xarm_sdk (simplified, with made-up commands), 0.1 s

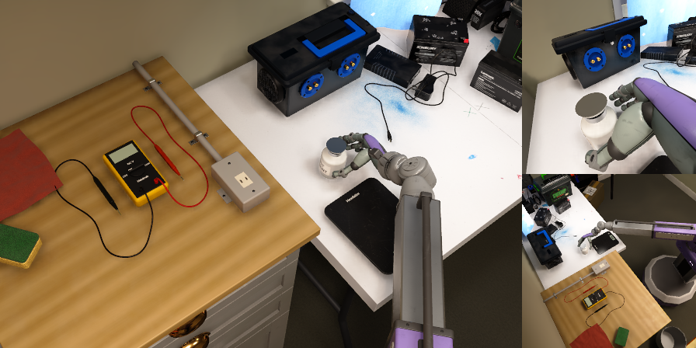R 842 -383 798, 46 61 -64, 80 -60 -1, 89, tips 15 -5 122, 21 100 120, 4 99 123, -13 98 120, -28 97 101. Camera 118 221 1976, 52 -28 -81, -43 -90 3
arm.set_servo_cartesian([841.6, -383.1, 798.1, -179.6, -49.9, 52.6])
arm.set_gripper_position(816)
arm.move_thumb(15.4, -4.8, 122.0)
arm.move_index(21.2, 100.2, 119.8)
arm.move_middle(4.0, 98.9, 123.0)
arm.move_ring(-12.5, 98.1, 119.7)
arm.move_little(-28.1, 96.6, 101.1)

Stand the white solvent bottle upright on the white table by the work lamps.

arm.set_servo_cartesian([822.9, -408.4, 825.0, -179.5, -49.9, 52.7])
arm.set_gripper_position(850)
arm.move_thumb(15.3, -9.7, 121.9)
arm.move_index(21.1, 102.7, 119.2)
arm.move_middle(4.0, 104.8, 123.0)
arm.move_ring(-12.5, 105.9, 119.4)
arm.move_little(-28.1, 101.0, 98.2)
